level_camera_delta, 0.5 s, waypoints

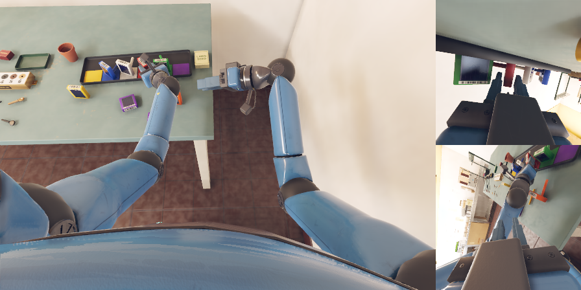R -42 530 471, -92 37 15, 40 77 49, 20. L -289 679 694, -55 34 76, -81 -1 -59, 28. Camera 733, 0 89 45, 100 0 0

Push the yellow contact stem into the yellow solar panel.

R478498510492501498500 L522447452495511498500
